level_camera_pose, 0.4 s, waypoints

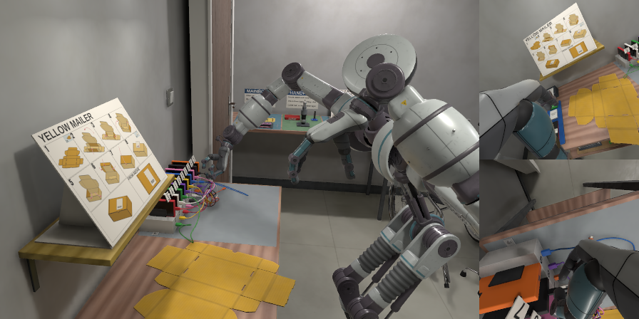R -170 721 1770, -77 19 -61, 33 94 -12, 6, tips 24 39 134, 26 77 136, 9 54 92. L 210 346 847, 0 100 0, 100 0 10, 119, tips 21 14 152, 30 -130 154, 6 -130 154. Base. Camera 825, 1 35 94, 100 -2 0
R457680692423519439533594488006t500500500i500500500m500500500 L553586462500600500600500510119t500500500i500500500m500500500 B500500500

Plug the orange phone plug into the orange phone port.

R461674695417548472552585493006t500499500i499501499
